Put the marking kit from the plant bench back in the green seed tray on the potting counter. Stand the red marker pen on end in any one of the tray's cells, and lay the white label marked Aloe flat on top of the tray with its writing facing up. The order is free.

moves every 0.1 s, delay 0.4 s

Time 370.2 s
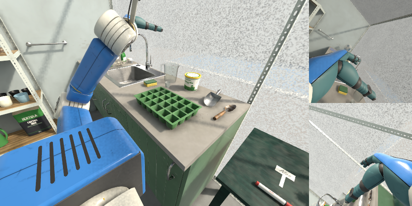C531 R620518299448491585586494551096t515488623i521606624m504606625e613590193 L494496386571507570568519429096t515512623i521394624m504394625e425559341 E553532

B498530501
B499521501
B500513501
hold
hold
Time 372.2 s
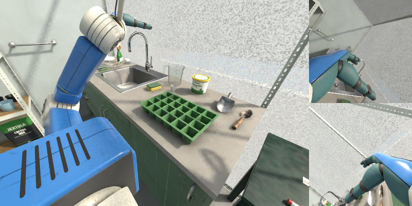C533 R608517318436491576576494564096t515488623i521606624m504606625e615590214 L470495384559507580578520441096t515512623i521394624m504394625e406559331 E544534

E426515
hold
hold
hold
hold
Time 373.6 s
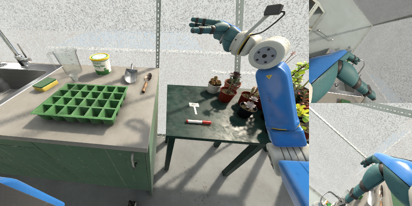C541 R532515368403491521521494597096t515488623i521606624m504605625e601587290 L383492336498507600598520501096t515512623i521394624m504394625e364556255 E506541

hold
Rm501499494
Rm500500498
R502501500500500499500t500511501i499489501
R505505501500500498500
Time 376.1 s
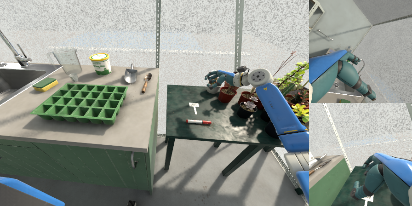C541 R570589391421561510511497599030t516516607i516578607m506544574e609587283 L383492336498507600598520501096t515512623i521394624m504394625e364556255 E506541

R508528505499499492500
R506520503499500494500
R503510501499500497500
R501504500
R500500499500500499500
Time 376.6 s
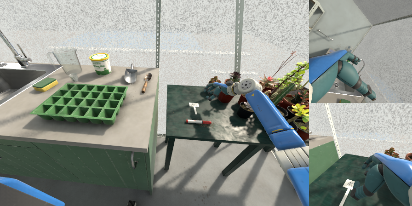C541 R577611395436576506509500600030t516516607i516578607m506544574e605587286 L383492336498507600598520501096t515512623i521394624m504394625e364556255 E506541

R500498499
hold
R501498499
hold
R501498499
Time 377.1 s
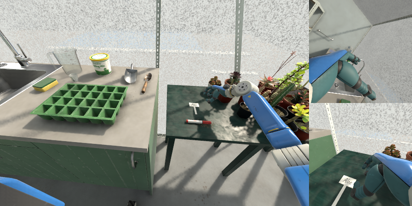C541 R577614396438579506509500600030t516516607i516578607m506544574e605587287 L383492336498507600598520501096t515512623i521394624m504394625e364556255 E506541

R501497498
hold
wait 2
R498502500
R496506500
R492512501
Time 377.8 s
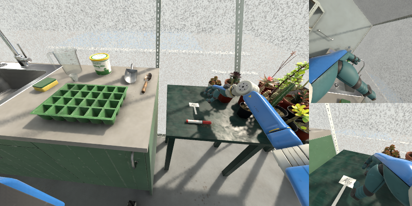C541 R578614396438579506509500600030t516516607i516578607m506544574e605587287 L383492336498507600598520501096t515512623i521394624m504394625e364556255 E506541

R489518501
R488523501
R488526501
R490524501
R493520500500501500500
R496514500
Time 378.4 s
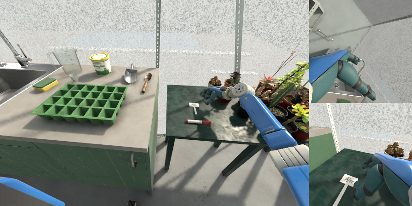C541 R574620397439579506509500600030t516516607i516578607m506544574e602590287 L383492336498507600598520501096t515512623i521394624m504394625e364556255 E506541

R498510499
R499505499
Rt499500500
hold
Rt499499500
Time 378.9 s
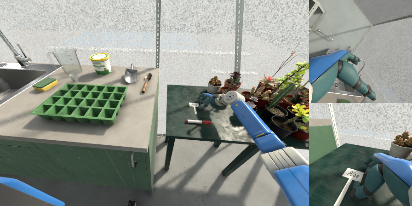C541 R570631397438579506510500599030t516516607i516578607m506544574e599594287 L383492336498507600598520501096t515512623i521394624m504394625e364556255 E506541

hold
Rt500505499i500495500
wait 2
Rt500503500i500496501
Ri500496501
Ri501496501
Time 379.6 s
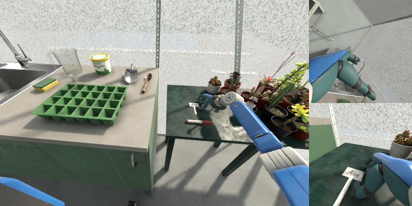C541 R570631398438579506510500599029t516517607i516578607m506544574e599594288 L383492336498507600598520501096t515512623i521394624m504394625e364556255 E506541

Rt500502500i501495500
Rt500504500i501495500
Ri500495500
Rt499501500i500499500
Rt499503499i500497498m500500497
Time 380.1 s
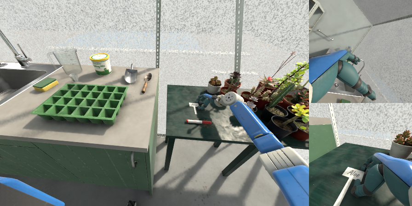C541 R570631398438579506510500599020t517522606i517570607m506544574e599594288 L383492336498507600598520501096t515512623i521394624m504394625e364556255 E506541

hold
R501500499t500504499i501495499m500500497
R501496499m500500497
R501492499
R500489499i500496498m500500497
R500486499t499502499m500500497
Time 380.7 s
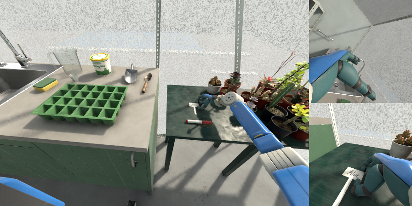C541 R570631398438579506510500599019t517523607i517569608m506544572e599594288 L383492336498507600598520501096t515512623i521394624m504394625e364556255 E506541

R500483499
R501481499i500496499m500500499
R501483499m500500501e501498501
R500486499
hold
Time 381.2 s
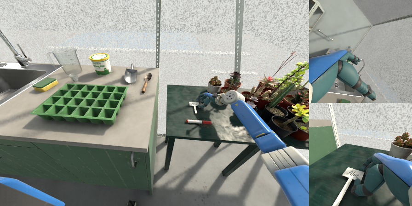C541 R570628397439579506510500599018t517523607i517569608m506544568e600593287 L383492336498507600598520501096t515512623i521394624m504394625e364556255 E506541

hold
hold
R499492499
R497484498
R495477497
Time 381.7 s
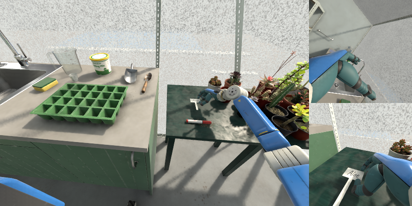C541 R570621397439579506510500599018t517523607i517569608m506544568e601591287 L383492336498507600598520501096t515512623i521394624m504394625e364556255 E506541

R493474496
R488466494
R483459493
R478454491
R473453489e501488506
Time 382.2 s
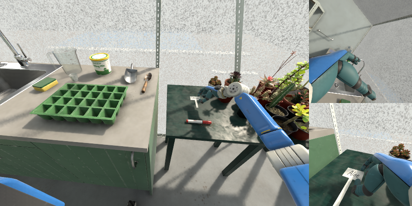C541 R568613397439579506510500599018t517523607i517569608m506544568e603589287 L383492336498507600598520501096t515512623i521394624m504394625e364556255 E506541

R470454488
R466456487
R463461485
R459464484
R457468484i501496498
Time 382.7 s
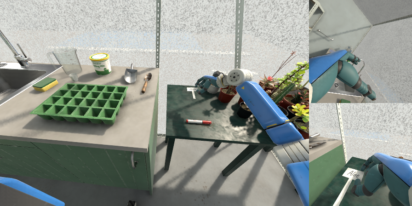C541 R556592392439579506510500599018t517523607i517569608m506544568e605583289 L383492336498507600598520501096t515512623i521394624m504394625e364556255 E506541

R454472483e486494514
R452476482e483496515
R451480481500499501500e481496515
R451483481e480495515
R450485481e477495516
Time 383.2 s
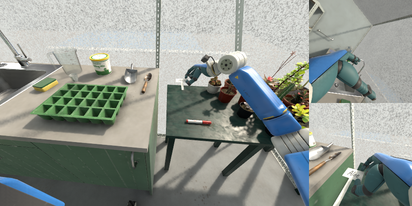C541 R535575385439579506510500599018t517523607i517569608m506544568e602577295 L383492336497507600598520501096t515512623i521394624m504394625e364556255 E506541

R449489480e475496516
R449491481e474496515
R449494481e471496515
R448496480e469496514
R449498480e467497513
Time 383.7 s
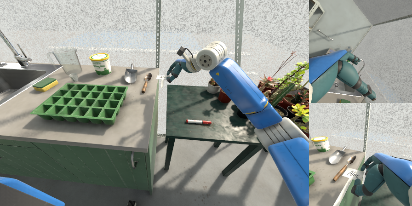C541 R509567376438578506510500600018t517523607i517569608m506544568e591575303 L383492336497507600598520501096t515512623i521394624m504394625e364556255 E506541

R449499480e465496512
R449501480e463498510
R449502480
R449503480
R449504481e464488507
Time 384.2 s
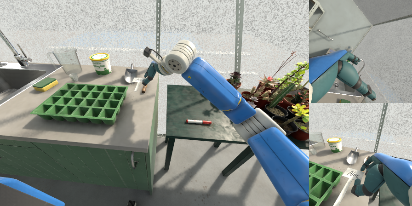C541 R483566367438578506510500600018t517523607i517569608m506544568e576573310 L383492336497507600598520501096t515512623i521394624m504394625e364556255 E506541

R451504481e470476508
R455503482e477466508
R462502485e479463507
R469501487e482468504
R479501491e485477502
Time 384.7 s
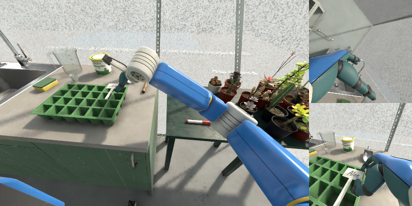C541 R456569357438578506510500600018t517523607i517569608m506544568e558568314 L383492336497507600598520501096t515512623i521394624m504394625e365556255 E506541

R487500494e488484501
R494500496
hold
R501498499
hold
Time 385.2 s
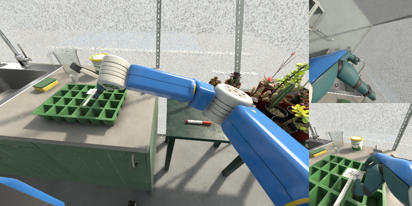C541 R442571352438578506510500600018t517523607i517569608m506544568e550554316 L383493336498507600598520501096t515512623i521394624m504394625e365556255 E506541

hold
R502504499
R503510500e504499500
R504517500e504495501
R504521500
R503520499
R502513499
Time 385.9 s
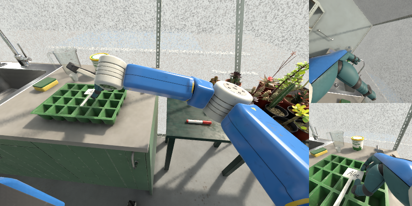C541 R441572352438578506510500600018t517523607i517569608m506544568e551553316 L383492336498507600598520501096t515512623i521394624m504394625e365556255 E506541

R501507499
hold
hold
R501499499
hold
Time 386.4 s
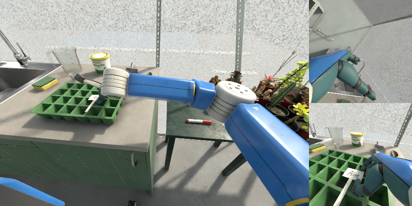C541 R442579352438578506510500600018t517523607i517569608m506544568e552553316 L383491336498507600598520501096t515512623i521394624m504394625e365555255 E506541

Rt500501499i500498500
Rt501500500i500499500
Rt500498500i500502500
Rt499495501i500505500
Rt498492501i499509500m500500502
Rt499495500m500500504
Rm500500505
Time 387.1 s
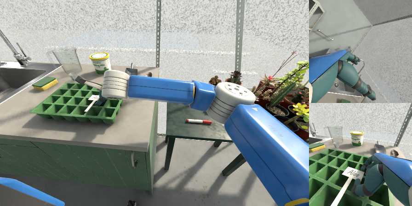C541 R442580353438578506510500600019t518523607i517569608m506544568e552554316 L383491336498507600598520501096t515512623i521394624m504394625e365555255 E506541

hold
Rm500500502
Rm500500501
R501495499m500500501
R501490499
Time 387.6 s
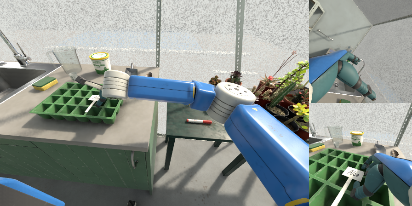C541 R442580353438578506510500600030t516516607i516578608m506544572e552554316 L383491336498507600598520501096t515512623i521394624m504394625e365555255 E506541

R504482499
R508475498
R513469498
R516468497
R516473497
R512479497
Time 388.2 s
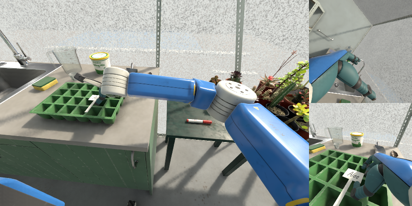C541 R443576352438578506510500600030t516516607i516578608m506544574e553551316 L383491336498507600598520501096t515512623i521394624m504394625e365555255 E506541

R508487498
hold
hold
hold
Rt500499501i499501502
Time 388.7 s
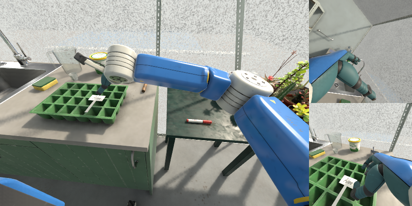C541 R449563352438578506510500600030t516516607i516578608m506544574e558545316 L383491336498507600598520501096t515512623i521394624m504394625e365555255 E506541

R501498499t501496508i498507510
Rt501487515i498517516
Rt499478515i500521513
Rt498478508i501516506
Rt499486501
Rt500493499i501504499
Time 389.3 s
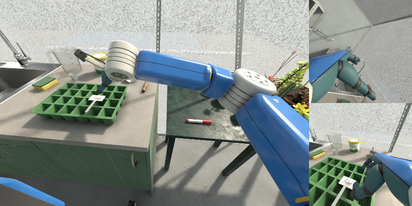C541 R449562352438578506510500600039t517511615i514587619m506544574e559544316 L383491336498507600598520501096t515512623i521394624m504394625e365555255 E506541

Rt500497499
hold
hold
R506499499t499514501i499491500
R512499500t500517501i500489500
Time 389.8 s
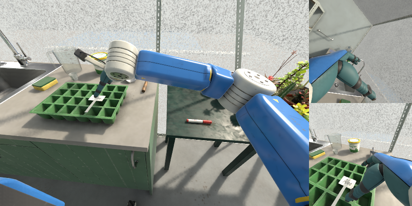C541 R449562352438578506510500600069t516489623i515602625m506544574e559544316 L383491336498507600598520501096t515512623i521394624m504394625e365555255 E506541

R521498500t500516501i500489500
R529498500t500513500i500490499
R540498501t500514500i500488500e536508495
R547498502500500501500t500514500i500488500
R553500502500500501500t500511500i500488500
R556500502t500502500i500497500m500500499
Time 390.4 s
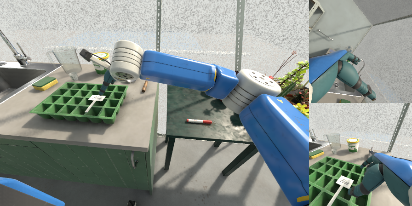C541 R454562352438578506510500600048t516504624i515591625m506544574e563545316 L383491336498507600598520501096t515512623i521394624m504394625e365555255 E506541

R557501502500500501500t499500500i500496500m500500501
R556502502t500502500i500497500m500500501
R555505502500500501500t500502500i500496500m500500499
R555507503t500503500i500498500m500500499
R555510502t500503499i500496499
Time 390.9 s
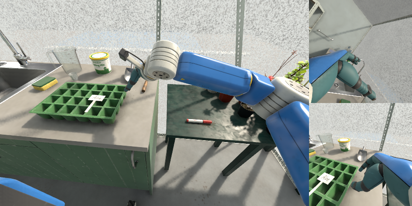C541 R480563353437577506510500600025t515519624i515575625m506544574e590549308 L383491336498507600598520501096t515512623i521394624m504394625e365555255 E506541

R555511502500500501500t500499500i499500500m500500501
R554514502t500500501
R554516502500500501500t500499500i500501500
R553518502
R551520502500500501500
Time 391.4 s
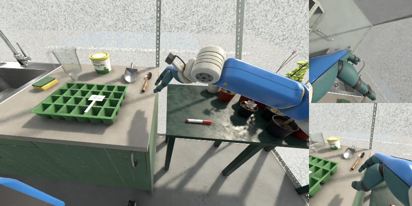C541 R505566355436576506510500600021t515522624i515572625m506543573e608552296 L383491336498507600598520501096t515512623i521394624m504394625e364555255 E506541

R550523502
R550526502500500501500
R548528502500500501500
R546530502
R545533502500500501500
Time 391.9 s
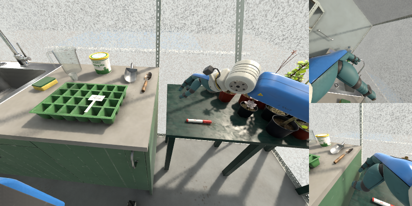C541 R533576357434575506510500600021t515521624i515572625m506543574e626555272 L383491336498507600598520501096t515512623i521394624m504394625e364555255 E506541

R543534502
R540535502500500501500
R535533502
R528528501
R521523500501500500500
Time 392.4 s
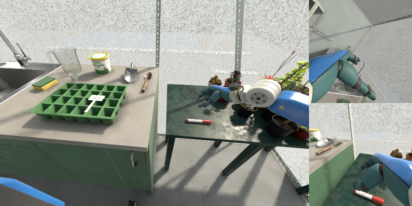C541 R555590358433574506510500600021t515521624i515572625m506543574e631556261 L383491336498507600598520501096t515512623i521394624m504394625e364555255 E506541

R515517500
R512513500500500501500
R507506499
R503502499
hold
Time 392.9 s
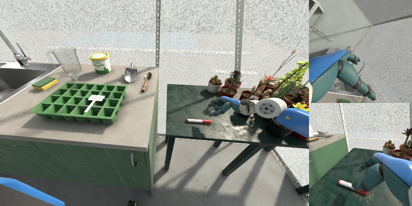C541 R572607359432573507510500600021t515521624i515572625m506543574e632563254 L383491336498507600598520501096t515512623i521394624m504394625e364555255 E506541

hold
hold
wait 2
R499499499
hold
hold
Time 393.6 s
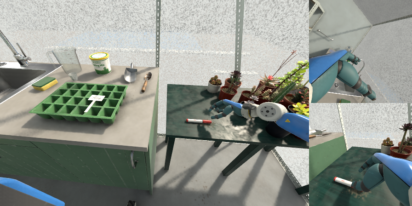C541 R574610359432573506510500600021t515521624i515572625m506543574e632564254 L383491336498507600598520501096t515512623i521394624m504394625e364555255 E506541

hold
R496502499
R492508499
R486516500
R483522500
R483526500
R487526500
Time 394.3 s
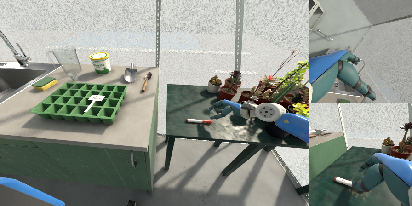C541 R573611359432573506510500600021t515521624i515572625m506543574e632565254 L383491336498507600598520501096t515512623i521394624m504394625e364555255 E506541

R493521499
R497514499
R499507499
hold
R500500499
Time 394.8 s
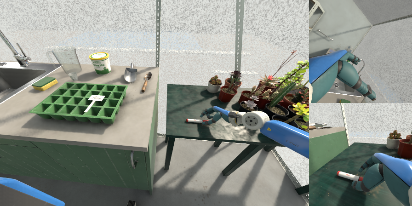C541 R566624359432573506510500600021t515521624i515572625m506543574e629572257 L383491336498507600598520501096t515512623i521394624m504394625e364555255 E506541

Ri500501500
Rt499504500i500497500m500500499
Rt500513498i501488498m500500497
Rt502525493i503476493
Rt503534487i505468487m500500497
Rm500500497
Rt501520493i503481493m500500497
